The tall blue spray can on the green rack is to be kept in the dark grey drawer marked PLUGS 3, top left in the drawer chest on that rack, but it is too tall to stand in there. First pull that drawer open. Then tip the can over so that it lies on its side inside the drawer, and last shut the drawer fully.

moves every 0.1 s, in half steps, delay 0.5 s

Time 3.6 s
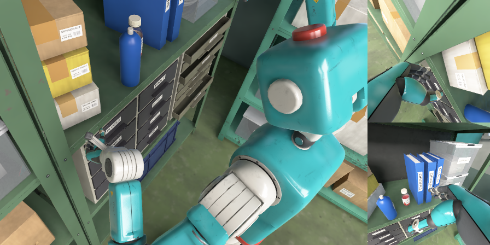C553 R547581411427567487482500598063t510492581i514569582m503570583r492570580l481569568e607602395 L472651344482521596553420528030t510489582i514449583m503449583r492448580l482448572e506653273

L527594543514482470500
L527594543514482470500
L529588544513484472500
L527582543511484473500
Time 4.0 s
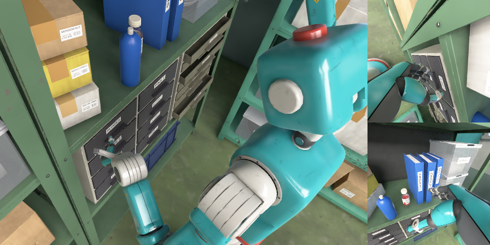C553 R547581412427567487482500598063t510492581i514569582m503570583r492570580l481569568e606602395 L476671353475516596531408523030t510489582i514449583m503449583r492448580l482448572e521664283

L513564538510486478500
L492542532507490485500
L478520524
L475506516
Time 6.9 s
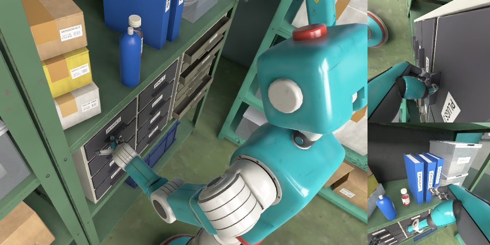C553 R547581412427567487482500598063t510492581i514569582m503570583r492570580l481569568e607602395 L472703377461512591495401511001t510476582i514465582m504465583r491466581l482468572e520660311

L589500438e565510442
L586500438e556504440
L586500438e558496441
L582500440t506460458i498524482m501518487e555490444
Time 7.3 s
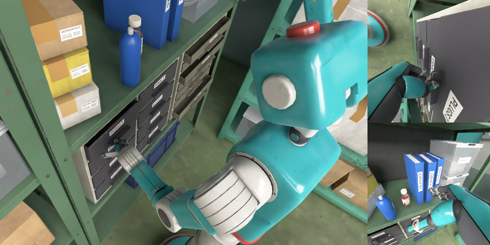C553 R546582412427567486482500598063t510492581i514569582m503570583r492570580l481569568e607602395 L479703373461512591496401511000t513475582i514466582m503466583r492468580l482469572e529665302

L572500445e543488450
L560500454e534488461
L544500464e524490476
L529500474
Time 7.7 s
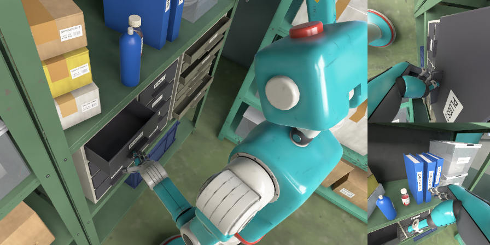C553 R547581412427567487482500598063t510492581i514569582m503570583r492570580l481569568e607602395 L497703362461512591496401511000t513475582i514465582m503465584r493468580l482469572e543666289

L517500483
hold
hold
Lt505460463i498524483r500505498
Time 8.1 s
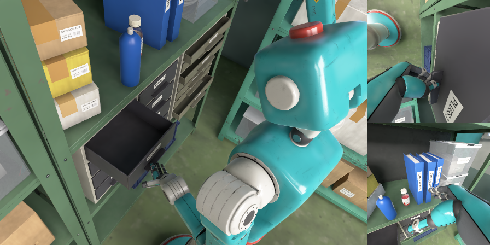C553 R547581412427567487482500598063t510492581i514569582m503570583r492570580l481569568e607602395 L509702354461512591496401511000t513475582i514465582m503465584r493468580l482469572e551664281

Lt503463469i499515491m501513490
Lt499474486i500499499m500504497r500499500l499499500
Lt498506502i501475501m499481501r498481502l494488502
Lt498540495i502453491m499461495r498461498l492469498
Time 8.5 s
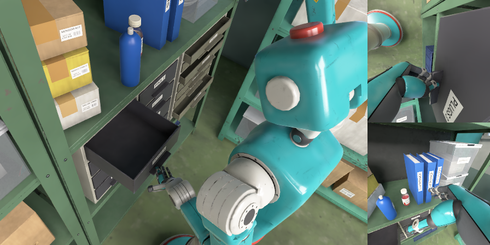C553 R547581412427567487482500598063t510492581i514569582m503570583r492570580l481569568e607602395 L511702352461512591496401511000t513475582i514465582m503465584r492468580l482469572e552663280

Lt500548489i500454488m500453489r500453491l496457488
L498502499500500500500t499539489m501466488r501462486l503461482
Lt499521488i499488492r502480489
Lt499508494m500493495r501492494l503490491
Lr501497497l501496495
L501498496m500498498
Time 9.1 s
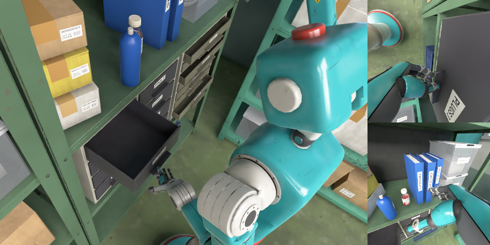C553 R548581411427567487482500598063t510492581i514569582m503570583r492570580l481569568e607602395 L513702351461512591495401511048t510494584i515432581m502439584r490441582l475449574e552663279

L498494490497502500500r500499499
L494486485493504502500
L489470476488510506500
L484454466481514508500
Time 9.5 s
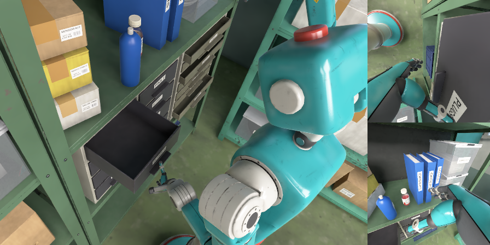C553 R547582412427567486482500598063t510492581i514569582m503570583r492570580l481569568e606602395 L512703352461512591495401511063t510524571i514413570m503414572r492413569l479418556e552663280

L484438469475516508500
L491428480472518513500e475502493
L497424497472516519500e476510514
L503422513472514521500e479516539
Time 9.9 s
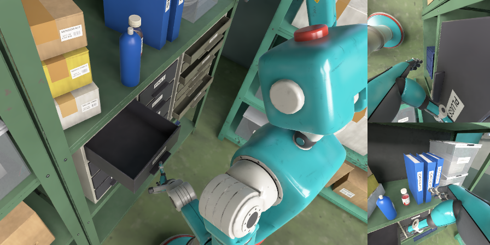C553 R547581412427567487482500598063t510492581i514569582m503570583r492570580l481569568e606602395 L511701350463515592497401515063t510525570i514412570m503412571r492412568l479416554e551663277

L504424527476512524500e479518561
L501428534480510528500e476516571
L494436536485508531500e472512570
L487446536488508534500e469506560
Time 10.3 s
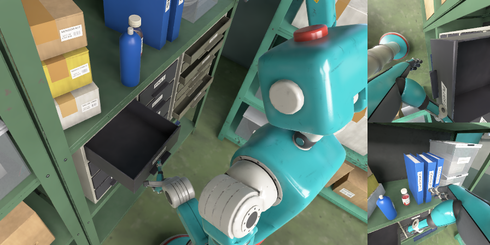C553 R547581412427567487482500598063t510492581i514569582m503570583r492570580l481569568e606602395 L509688345472529592508406533063t510525570i514412570m503412571r492412568l479416554e546663275

L482454535492510535500e467500550
L479460532494510536500e467498540
L478464531495508537500e468498533
L478468531497508536500e468496530
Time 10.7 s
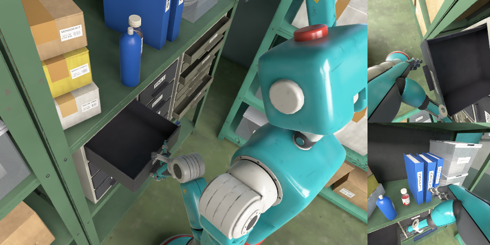C553 R547581412427567487482500598063t510492581i514569582m503570583r492570580l481569568e606602395 L509673351473539588528416546063t510525570i514412570m503412571r492412568l479416554e542667288

L478470531497508536500e469494526
L479470532498508537500e470494525
L481470533498508537500e470492525
L480470535498508537500
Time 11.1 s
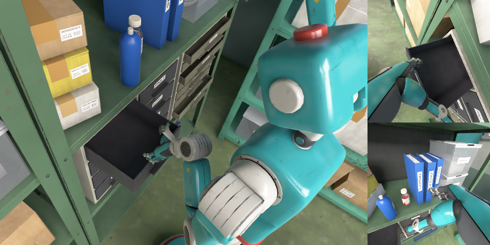C553 R547581412427567487482500598063t510492581i514569582m503570583r492570580l481569568e606602395 L505663359469537587552430548063t510525570i514412570m503412571r492412568l479416554e535667297

L480470535500508536500
L481470536501508537500
L481470539500508538500
L483470540498508537500
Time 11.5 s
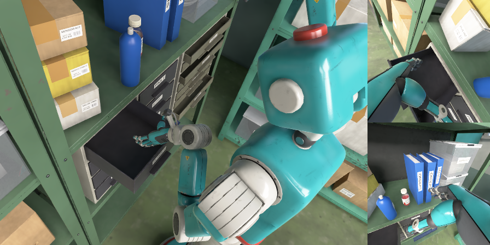C553 R547581412427567487482500598063t510492581i514569582m503570583r492570580l481569568e606602395 L501657367465530589572448546063t510525570i514412570m503412571r492412568l479416554e529665302

L485470541500506536500
L485472541501506534500
L484476546500506528500e474476536
L481482552501504521500
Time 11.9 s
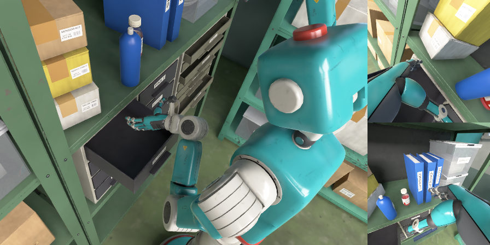C553 R547581412427567487482500598063t510492581i514569582m503570583r492570580l481569568e606602395 L496650376463521591586470542063t510525570i514412570m503412571r492412568l479416554e523663307

L481488546500502513500
L485494534
L492498517
L497498503
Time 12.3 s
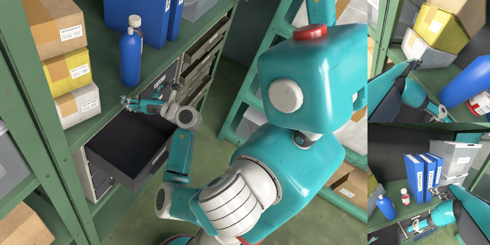C553 R547581412427567487482500598063t510492581i514569582m503570583r492570580l481569568e606602395 L493644385463512592592493538063t510525570i514412570m503412571r492412568l479416554e518659313

hold
hold
hold
hold
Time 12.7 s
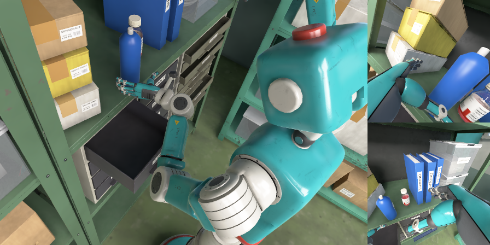C553 R547581412427567487482500598063t510492581i514569582m503570583r492570580l481569568e606602395 L489642395464510593593501536063t510525570i514412570m503412571r492412568l479416554e517655320

hold
L501498493
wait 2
L499498494
hold
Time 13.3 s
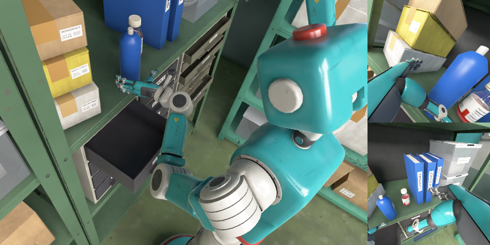C553 R547581412427567487482500598063t510492581i514569582m503570583r492570580l481569568e606602395 L489642395464510593593500536063t510525570i514412570m503412571r492412568l479416554e517655320

L498498499
L496500505
L492500517
L485500534e492470535
L480498551e485452547
L478500556e486442553
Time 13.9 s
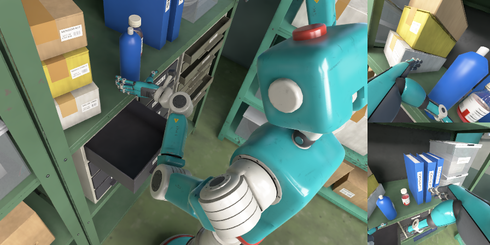C553 R547581412427567487482500598063t510492581i514569582m503570583r492570580l481569568e606602395 L489642395464510593593500536063t510525570i514412570m503412571r492412568l479416554e517655320

L480500551e494440552
L484498533e501452540
L490498515e504466527
L496498502
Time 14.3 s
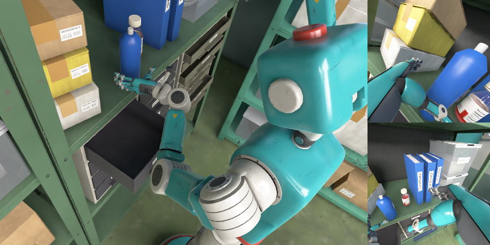C553 R547581412427567487482500598063t510492581i514569582m503570583r492570580l481569568e606602395 L487643401464509593593500536063t510525570i514412570m503412571r492412568l479416554e516650326

hold
hold
hold
hold
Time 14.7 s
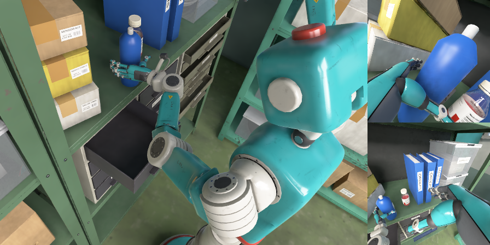C553 R547581412427567487482500598063t510492581i514569582m503570583r492570580l481569568e606602395 L483643411464509593593500537063t510525570i514412570m503412571r492412568l479416554e515640334

hold
hold
L502496491
hold
hold
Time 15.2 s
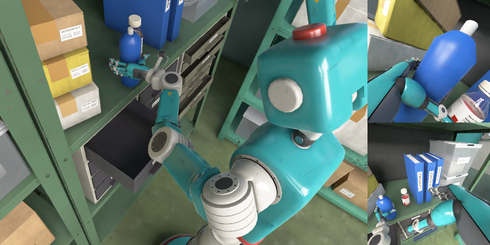C553 R547581412427567487482500598063t510492581i514569582m503570583r492570580l481569568e606602395 L482643412464510593593500537063t510525570i514412570m503412571r492412568l479416554e515640334

hold
L501498496t500497503i500508506m500508506r500508506l502506507
Lt500491508i500512509m500512509r500512509l502510510
Lt500490507i500512508m500512508r500512508l502510510
Lt500491505i500513507m500512507r500512507l501510508
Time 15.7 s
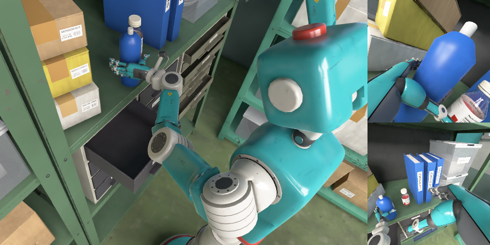C553 R547581412427567487482500598063t510492581i514569582m503570583r492570580l481569568e607602395 L482643411464510593593500537063t510525570i514412570m503412571r492412568l479416554e515640334

Lt500489505i500513505m500512504r500512504l501510507
Lt500487504i500511503m500512502r500511503l501512507
Lt500496502i500509502m500511501r500510501
Lt500496501i500504501m500503500r500507500
Lt501474502i499514501m500504500l500501501
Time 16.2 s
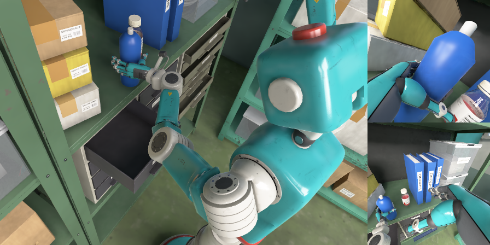C553 R547581412427567487482500598063t510492581i514569582m503570583r492570580l481569568e607602395 L482643412464510593593500537063t510516577i514424578m503424579r492424577l481426564e515640334

Lt503449494i499523499m500509500l500502501
Lt505441484i499530496m500514499r500510500l500503501
Li500531495m500515498r500512500l500505502
Lt503447484i500532495m500516498
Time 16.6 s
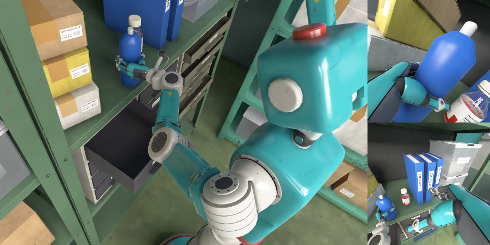C553 R547581412427567487482500598063t510492581i514569582m503570583r492570580l481569568e606602395 L482643412464510593593500537060t509508581i514437583m503438583r492437580l482437571e515640334

Ll500504501
Lm501514498l500504501
L501496493
L501488493
